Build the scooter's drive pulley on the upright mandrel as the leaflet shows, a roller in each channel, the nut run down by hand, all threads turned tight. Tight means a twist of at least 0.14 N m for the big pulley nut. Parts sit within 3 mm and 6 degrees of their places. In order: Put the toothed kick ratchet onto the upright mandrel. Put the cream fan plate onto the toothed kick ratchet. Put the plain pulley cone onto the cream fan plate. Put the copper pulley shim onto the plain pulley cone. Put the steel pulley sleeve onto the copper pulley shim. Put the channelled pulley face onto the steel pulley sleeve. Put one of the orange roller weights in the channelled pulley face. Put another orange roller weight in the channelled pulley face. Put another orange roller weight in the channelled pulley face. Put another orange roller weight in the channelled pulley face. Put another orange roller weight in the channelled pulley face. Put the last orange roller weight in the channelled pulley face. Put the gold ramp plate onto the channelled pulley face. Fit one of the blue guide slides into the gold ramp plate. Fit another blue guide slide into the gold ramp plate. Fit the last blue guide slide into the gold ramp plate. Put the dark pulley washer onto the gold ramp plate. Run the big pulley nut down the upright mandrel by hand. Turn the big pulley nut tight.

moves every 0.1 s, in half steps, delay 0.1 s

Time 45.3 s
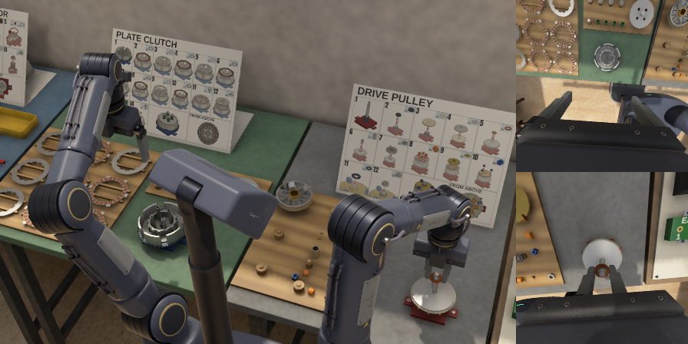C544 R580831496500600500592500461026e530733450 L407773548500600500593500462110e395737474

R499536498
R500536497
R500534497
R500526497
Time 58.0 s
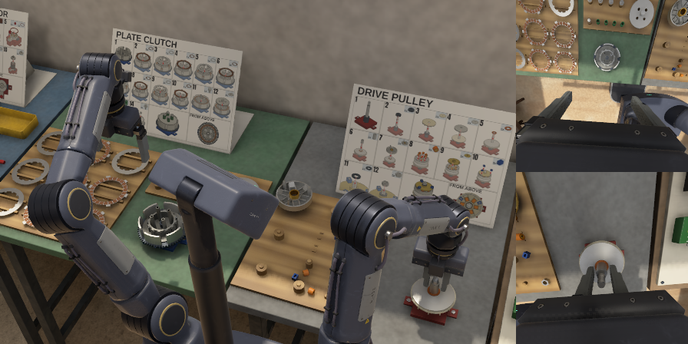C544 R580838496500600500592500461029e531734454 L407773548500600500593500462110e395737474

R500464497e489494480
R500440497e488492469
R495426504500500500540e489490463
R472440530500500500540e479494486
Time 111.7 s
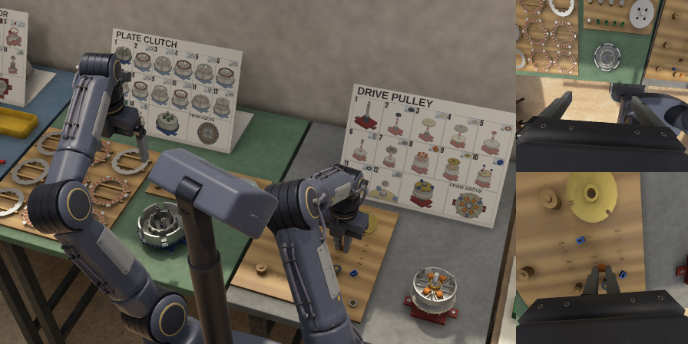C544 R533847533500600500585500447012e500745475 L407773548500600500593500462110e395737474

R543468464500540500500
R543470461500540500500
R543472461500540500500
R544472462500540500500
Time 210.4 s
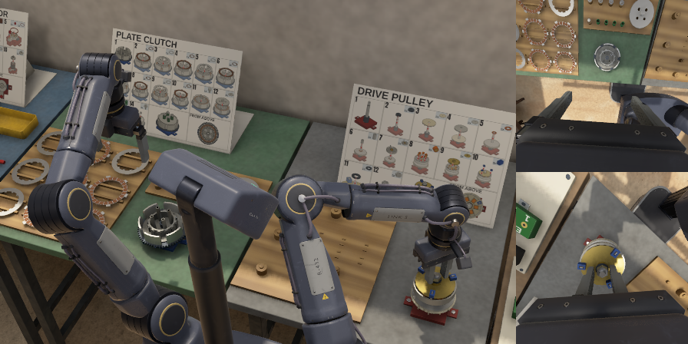C544 R580831496500600500410500456028e504756490 L407773548500600500593500462110e395737474

R500500497500390500500
R500498497500390500500e523456449
R500498497500392500500
R499498498500390500500
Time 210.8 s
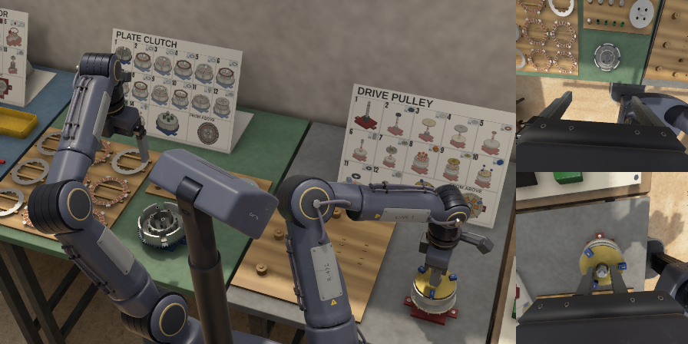C544 R580831495500600500469500405028e508747480 L407773548500600500593500462110e395737474

R499500498500390500500e534462443
R500500497500392500500
R500498497500392500500e541472445
R500498497500392500500
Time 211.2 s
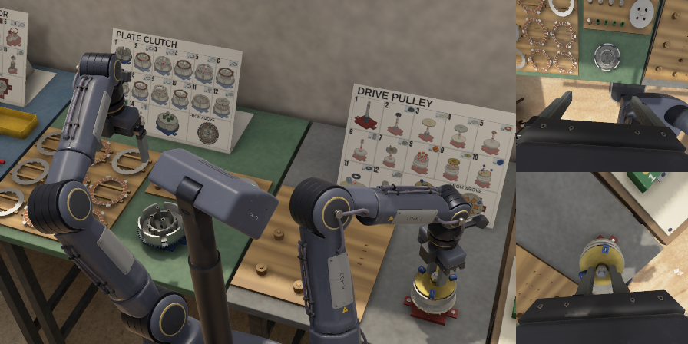C544 R580831496500600500548500412028e515739467 L407773548500600500593500462110e395737474

R502498499500390500500
R500500497500390500500e546484448
R500500497500392500500
R499500498500392500500
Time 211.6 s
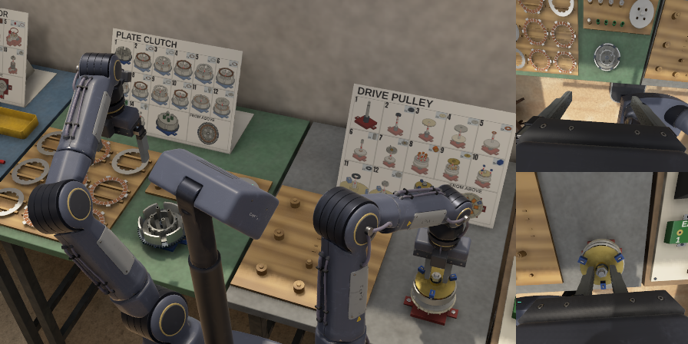C544 R580831496500600500597500474028e525734455 L407773548500600500593500462110e395737474

R500498497500390500500e544496455
R500498497500390500500
R499498498500390500500
R499498498501392502500e529502475
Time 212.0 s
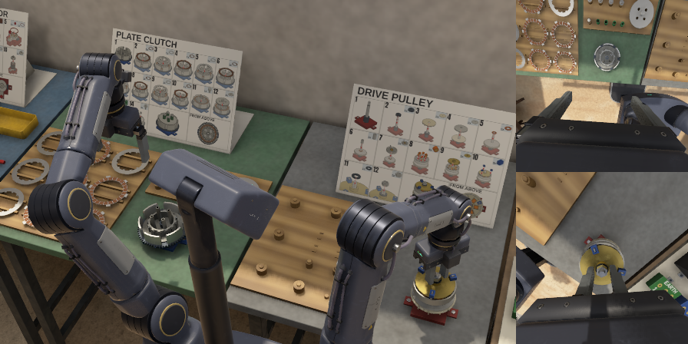C544 R580831495500600500586500552028e534733446 L407773548500600500593500462110e395737474

R500498497500390500500
R500500497502414499500
R499500498500456500500
R499498498500488500500
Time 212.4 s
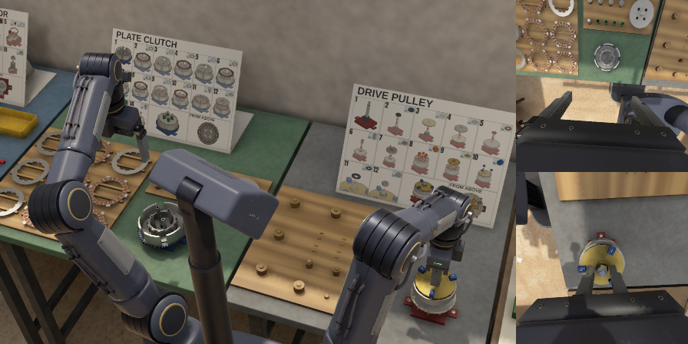C544 R580831495500600500529500596028e539733441 L407773548500600500593500462110e395737474

hold
R500500497500502500472
R500500497
hold
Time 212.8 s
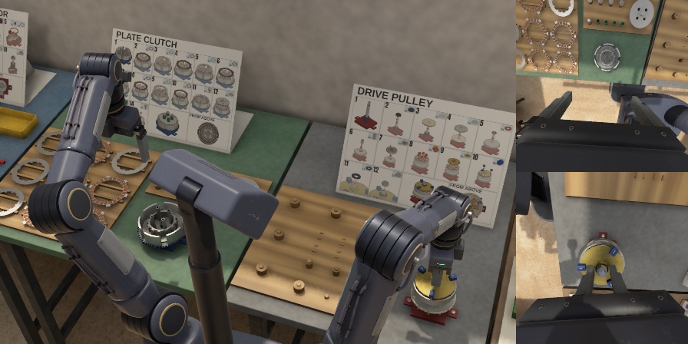C544 R580831495500600500524500597028e540733441 L407773548500600500593500462110e395737474

hold
hold
hold
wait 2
R499498498501544502500
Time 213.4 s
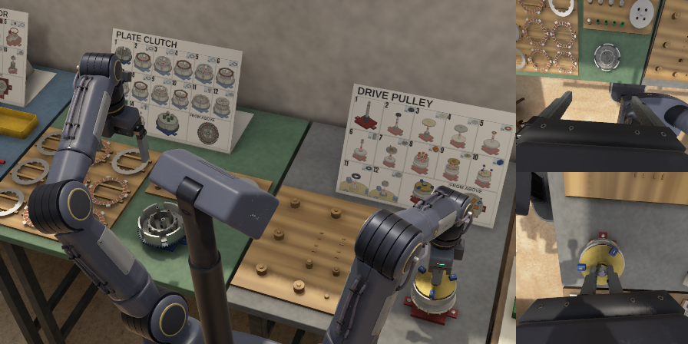C544 R580831496500600500524500597018e540733441 L407773548500600500593500462110e395737474

R499498498500588500500e480498516
R499498498500606500500
R499498498500610500500e467498529
R499498498500610500500
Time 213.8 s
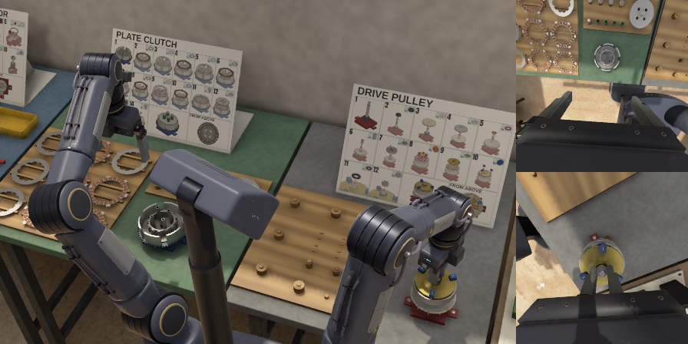C544 R580831495500600500575500566018e537733443 L407773548500600500593500462110e395737474

R499498498500606500500e461500538
R499498498500608500500
R502498499500608500500
R502498499500606500500e453512553
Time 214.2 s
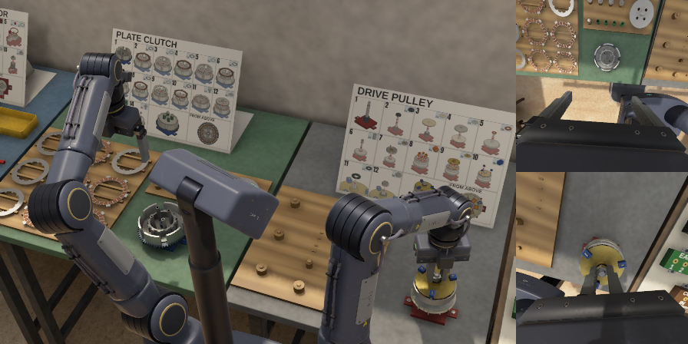C544 R580831495500600500600500492018e529733451 L407773548500600500593500462110e395737474

R502498499500606500500
R502498499500610500500
R502498499500610500500
R502498499499610498500e454532564
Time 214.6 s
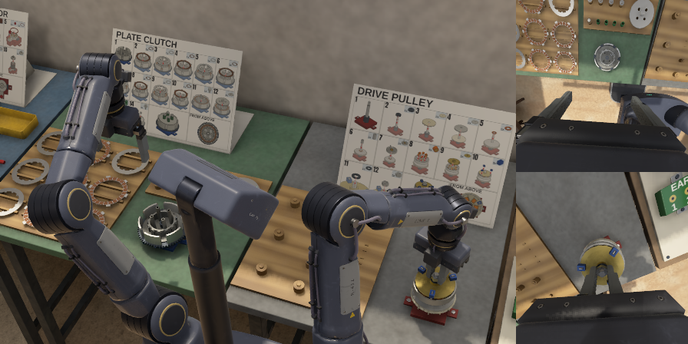C544 R580831495500600501564501423018e519736462 L407773548500600500593500462110e395737474

R502498499499606498500
R502498499500606500500
R502498499500608500500e467542562
R502498496500610500500
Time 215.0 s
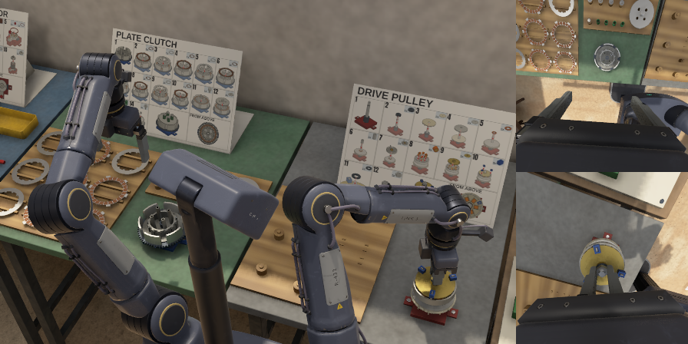C544 R580831496500600500491500400018e511743474 L407773548500600500593500462110e395737474

R502498496500608500500
R502498496500608500500e478550556
R502498496500610500500
R502498496498608501500
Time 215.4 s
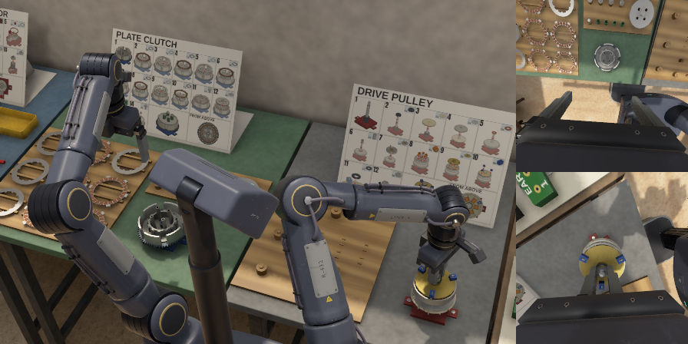C544 R580831496500600501422500437018e505752486 L407773548500600500593500462110e395737474

R502498496498606501500
R502498496500608500500e492554545
R500500497500610500500
R500500497498608501500
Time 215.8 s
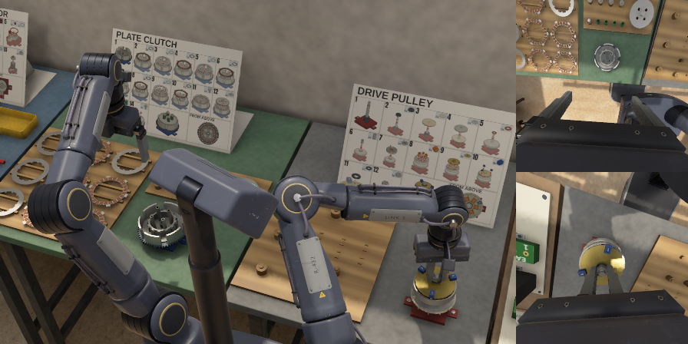C544 R580831496500600501401500511018e502763496 L407773548500600500593500462110e395737474

R500500497498602501500e500550533
R500500497500568500500
hold
hold
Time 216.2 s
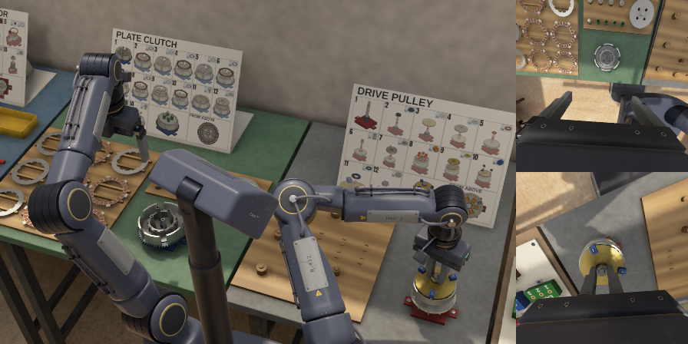C544 R580831496500600500422500563019e502772502 L407773548500600500593500462110e395737474

R499500496
R499500496500502500510
R499500496500502500509
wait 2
R500498497
